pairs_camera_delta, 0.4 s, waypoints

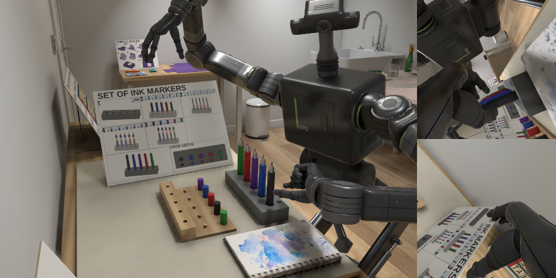R -136 -260 1170, 1 94 35, -81 21 -54, 96, tips 15 -12 123, 21 106 124, 4 106 125, -13 107 122, -28 104 102. L 184 122 896, -71 10 70, -66 27 -70, 16, tips 15 -25 124, 16 -69 126, 6 -43 74, -10 -40 66, -21 -39 60. Base. Camera 536, -2 -94 -35

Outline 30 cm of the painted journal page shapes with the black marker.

R: position x=+0 y=+0 z=+0 | L: position x=-15 y=-3 z=+15 rotation rx=+1.2 ry=-0.2 rz=+1.4 grip=+1 thumb thumb_x=+0 thumb_y=-1 thumb_z=+0 index index_x=+0 index_y=+2 index_z=+0 middle middle_x=+0 middle_y=+0 middle_z=+0 ring ring_x=+0 ring_y=+0 ring_z=+0 little little_x=+0 little_y=+0 little_z=+0 | base forward=+0 left=+0 turn_left=+0.0
